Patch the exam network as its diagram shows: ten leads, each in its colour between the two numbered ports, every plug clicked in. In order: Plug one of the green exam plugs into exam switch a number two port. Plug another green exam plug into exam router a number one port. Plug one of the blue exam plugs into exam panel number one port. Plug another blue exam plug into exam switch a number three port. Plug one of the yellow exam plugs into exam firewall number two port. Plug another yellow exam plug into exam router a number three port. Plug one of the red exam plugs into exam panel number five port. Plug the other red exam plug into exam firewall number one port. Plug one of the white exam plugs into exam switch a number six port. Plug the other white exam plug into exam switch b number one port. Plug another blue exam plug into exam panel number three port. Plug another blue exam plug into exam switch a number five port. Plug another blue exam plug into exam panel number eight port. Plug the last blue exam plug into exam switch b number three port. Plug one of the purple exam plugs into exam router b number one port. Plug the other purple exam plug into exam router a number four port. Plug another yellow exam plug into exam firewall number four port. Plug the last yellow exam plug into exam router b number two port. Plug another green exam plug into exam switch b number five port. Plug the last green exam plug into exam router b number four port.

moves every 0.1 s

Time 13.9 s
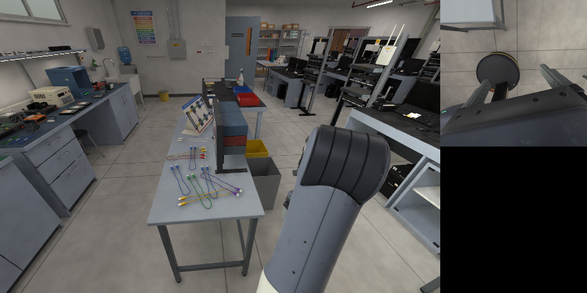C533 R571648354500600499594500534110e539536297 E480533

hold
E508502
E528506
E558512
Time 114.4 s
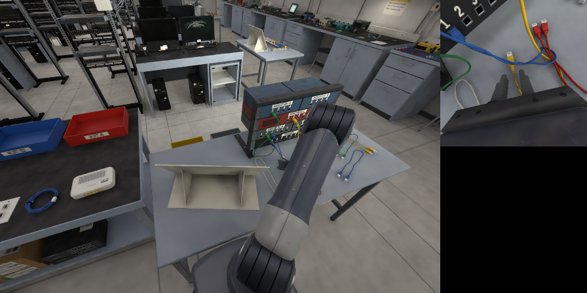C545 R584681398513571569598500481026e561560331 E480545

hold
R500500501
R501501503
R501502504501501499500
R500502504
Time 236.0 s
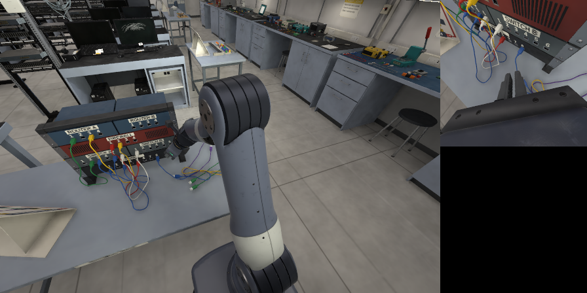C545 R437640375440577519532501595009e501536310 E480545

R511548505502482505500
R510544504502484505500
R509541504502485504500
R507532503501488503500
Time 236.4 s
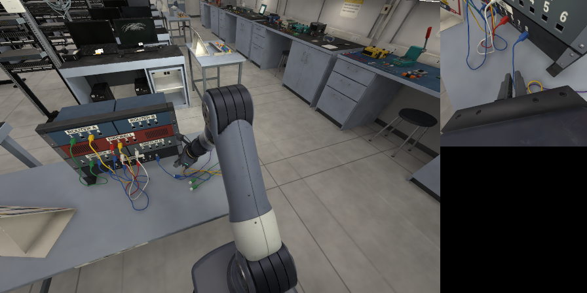C545 R441660377431572505508501600009e500549328 E480545

R506522502501492503500
R504512500501496502500
hold
R501500499500499500500
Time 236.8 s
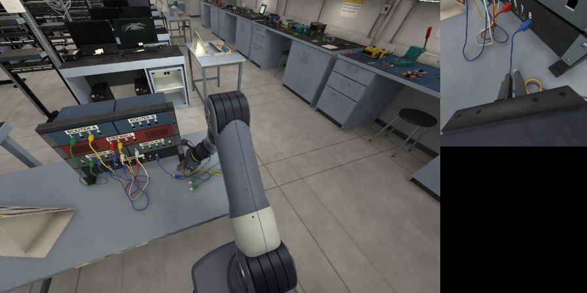C545 R443667378429570500500500600009e500555334 E480545

hold
hold
R499502499500500500512
R498505499
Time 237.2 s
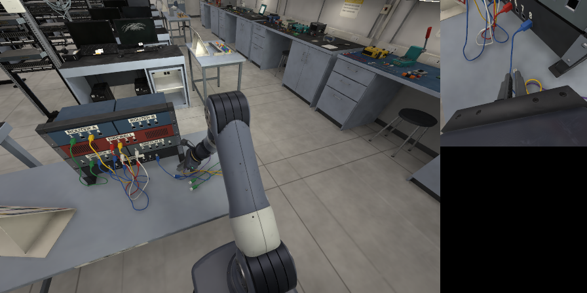C545 R443667378429570499499500600012e500555335 E480545

R497510500
R496514500500501499500
R495517499
R495515499
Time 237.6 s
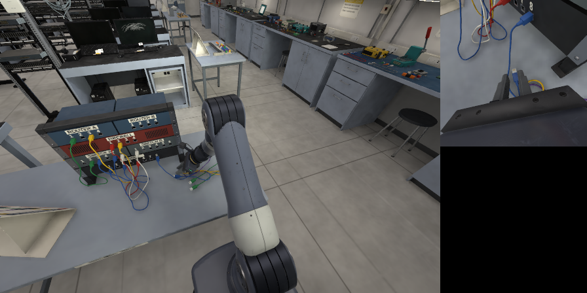C545 R441673378430571500500500600021e498559337 E480545

R497512499
R498507499
R499503499
hold
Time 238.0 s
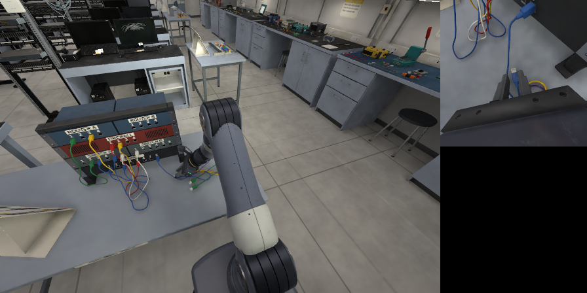C545 R439677378430571500500500600021e496562339 E480545

hold
hold
R501501500
R501503499
R500504499
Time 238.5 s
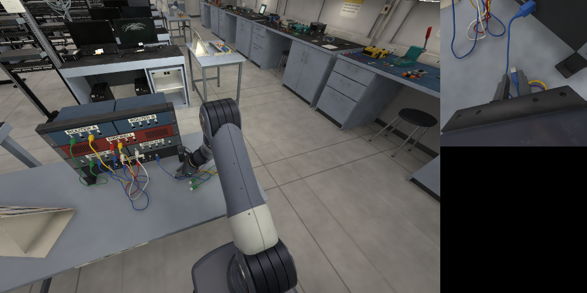C545 R439678378430571500500500600021e496562339 E480545

R500504499
R500504500
R500505500
R500505499
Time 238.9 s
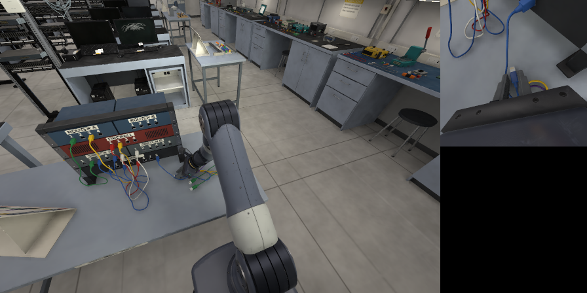C545 R439680378430571500500500600020e495564340 E480545

R500505499
R501504499
R501503499
hold
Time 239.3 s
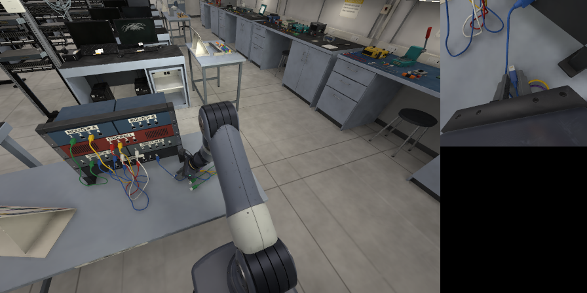C545 R439682378430571500500500600020e495565341 E480545

hold
R501500499501500500480
hold
R501500499500500500500
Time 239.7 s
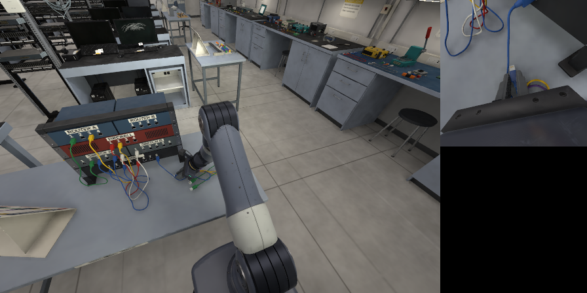C545 R439682378429571500500499600014e495566341 E480545

hold
hold
hold
R500496499
R500491499
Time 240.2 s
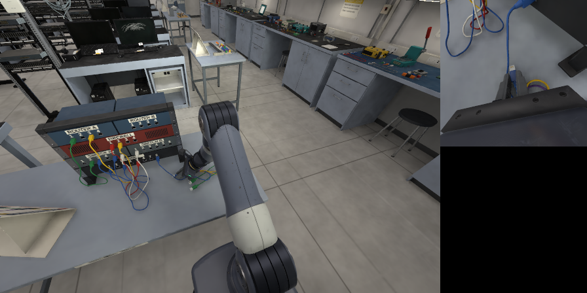C545 R439681378430571500500500600013e495565341 E480545

R500483500500501500500
R499475500500503499500
R496466501500506498500
R493460502499509498500
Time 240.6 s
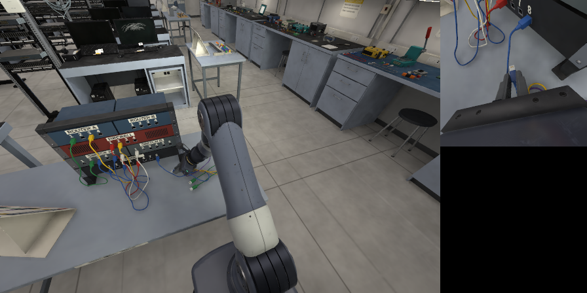C545 R437670378431572505507500600013e496558335 E480545

R489454503499513497500
R487452504499516495500
R486454503499517495500
R486460503499517496500
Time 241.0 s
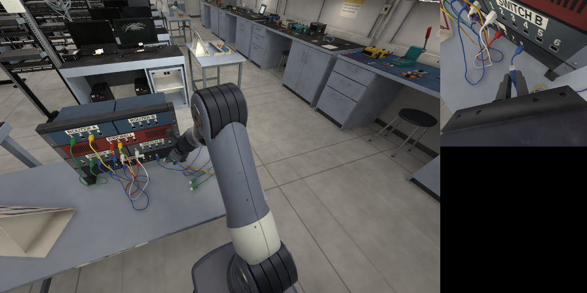C545 R432650380439577519530500595013e495544321 E480545

R486468502499517497500
R486477501499517497500
R486483500499518498500
R485485499499518499500
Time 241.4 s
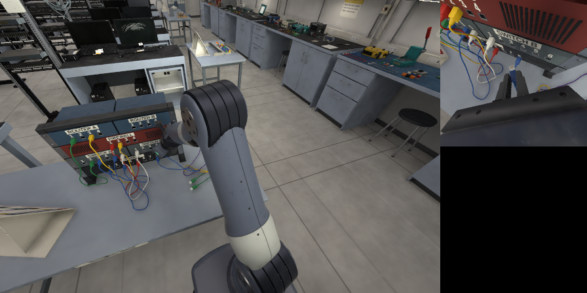C545 R425641381449580532554500584013e493539311 E480545

R485487499498518499500
R486487499498518499500
R488490498499517499500
R489492497500517500500
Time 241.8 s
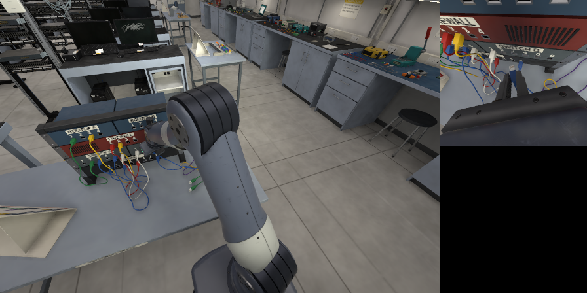C545 R419636380460581543573500568013e489538306 E480545

R493497494502517501500
R496501492504518502500
R499505491506516503500
R500508490506515504500
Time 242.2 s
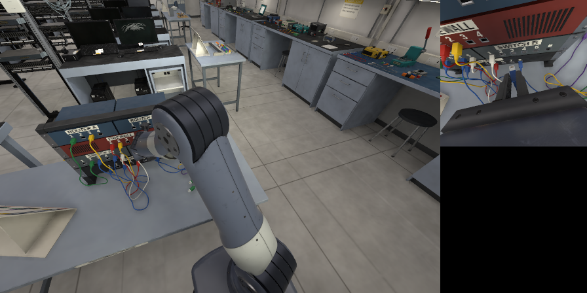C545 R417638377470577557588498548013e485538302 E480545

R500509493506514504500
R499509498506512504500
R497510506504508503500
R495511513502505502500
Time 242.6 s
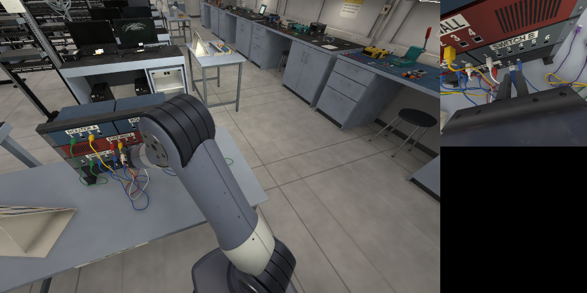C545 R416642378476571566594500535013e479541302 E480545

R495511517
R496510518
R497506513
R498503508
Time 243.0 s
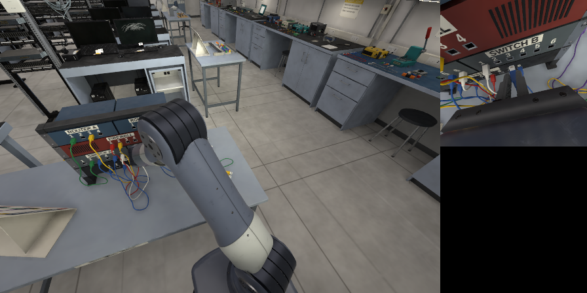C545 R413646384477571566594500533013e475546307 E480545

R500500504
R501500501
hold
hold
hold
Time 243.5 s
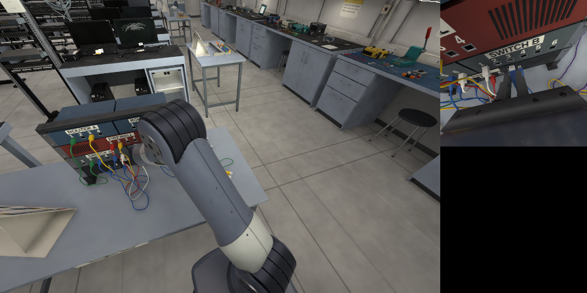C545 R413647385477571566594500533013e475546308 E480545

hold
hold
R502499500
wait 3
R501499500
R500498502
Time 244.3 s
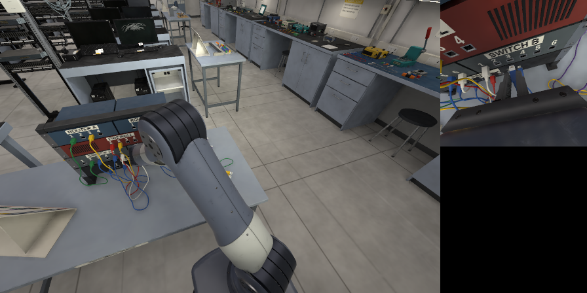C545 R413647385477571566594500533013e475546308 E480545

R500498503
R500498504
R499498505
R499499505
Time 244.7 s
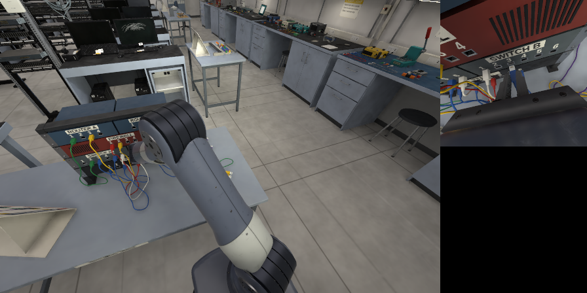C545 R412646387477571566594500533013e475547309 E480545

R500499504
R500499504
R500499504
R500499504
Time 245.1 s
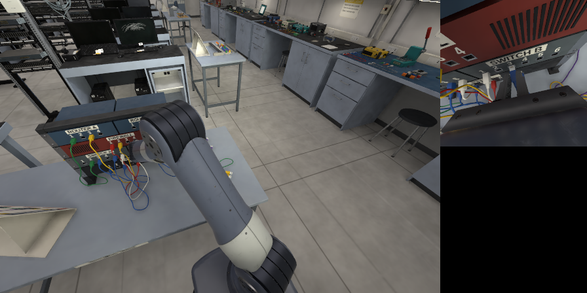C545 R412646389477571566594500533013e474548310 E480545

R500499504
R499498504
R499498505
R499498506
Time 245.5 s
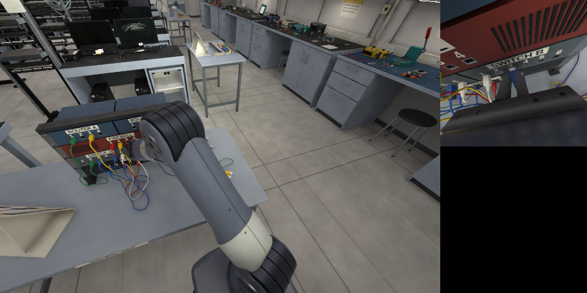C545 R411646390477571566594500533013e474549311 E480545

R499498507
R499498507
R499498508
R498498509
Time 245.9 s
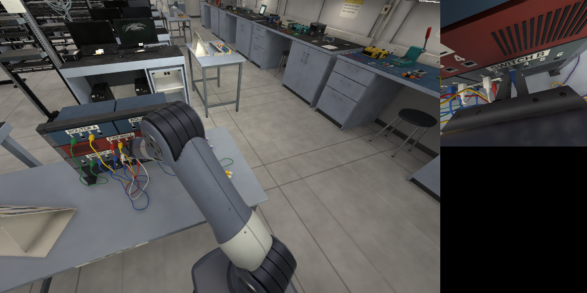C545 R411646392477572566594500533013e474549312 E480545

R498498509
R498498509
R501500501500500500500
R501499501501500501500
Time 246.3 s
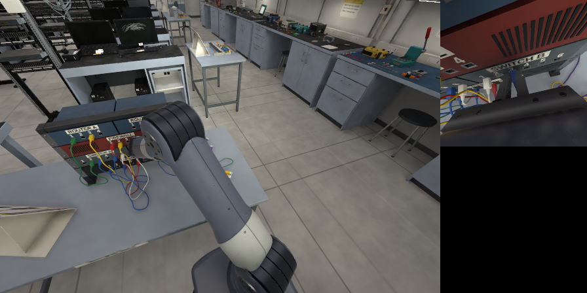C545 R411646392477572565594500533013e474549312 E480545

hold
hold
hold
hold
R501498500501501500500
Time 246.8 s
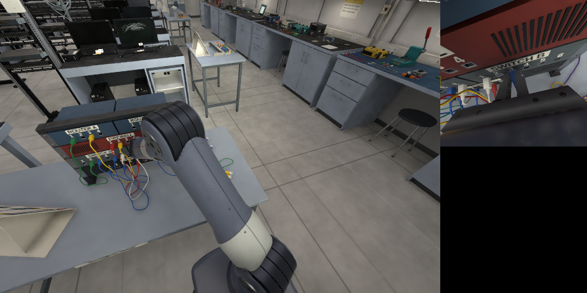C545 R411646392477572566594500533013e474549312 E480545

R502498499
R502498499501500500500
hold
hold
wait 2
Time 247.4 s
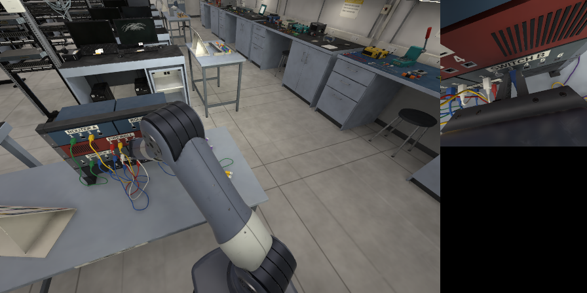C545 R411646392477571566594500533013e474549311 E480545

R502498499500500500514
R502498499500500500508
hold
hold
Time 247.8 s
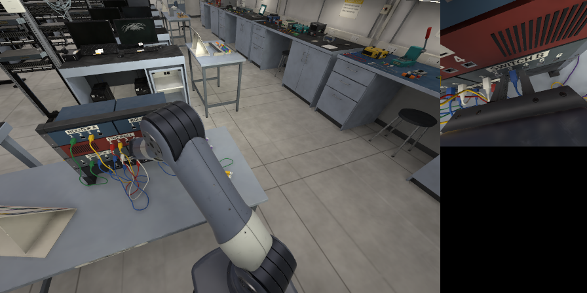C545 R411646392477571566594500533027e474549311 E480545

hold
hold
hold
hold
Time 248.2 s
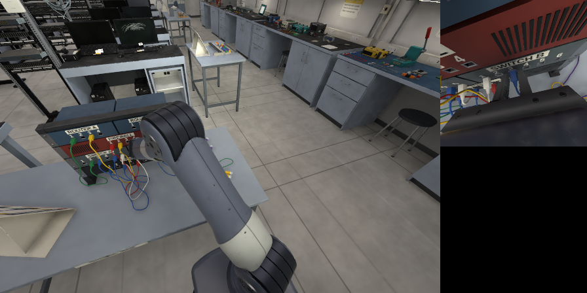C545 R411646392477571566594500533021e474549311 E480545

R502498498
R502496496
R503493492500500500505
R505490488
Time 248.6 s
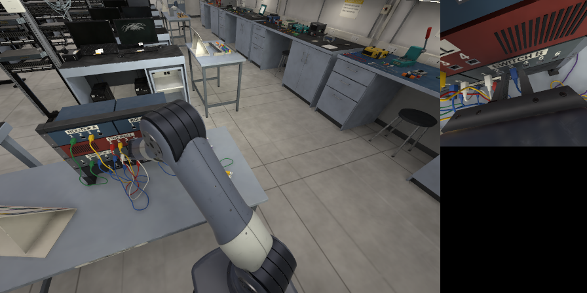C545 R412644389477571566594500533026e475548310 E480545

R509488485500501500500
R512486485500502500500
R518490490500504500500
R527497497500506500500
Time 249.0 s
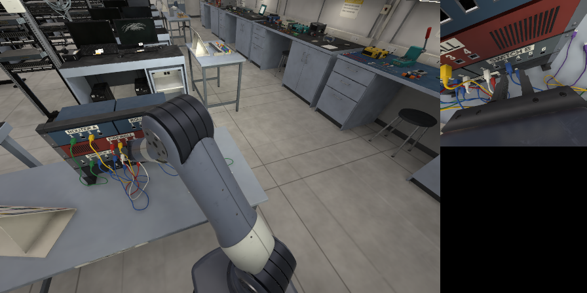C545 R418640384480571567596500529026e479542305 E480545

R536505505499509500500
R544510512499512500500
R548513516500514500500
R548515517500514500500
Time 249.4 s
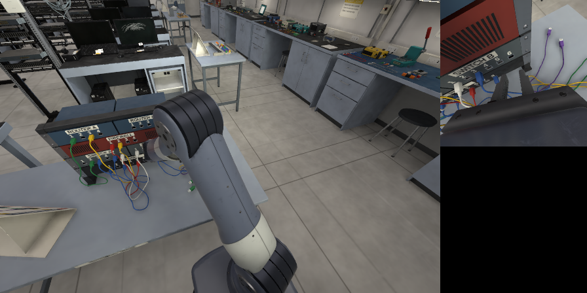C545 R436645390492572569599500511026e483541307 E480545

R549517518500513500500
R547517519500512500500
R545518520501510500500
R542518522502507500500
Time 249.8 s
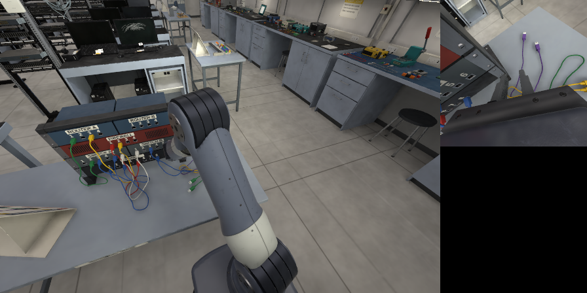C545 R456653399503571570600500495026e486544315 E480545

R539518525501505500500
R537518529501504499500
R534517533
R531516535500500500500
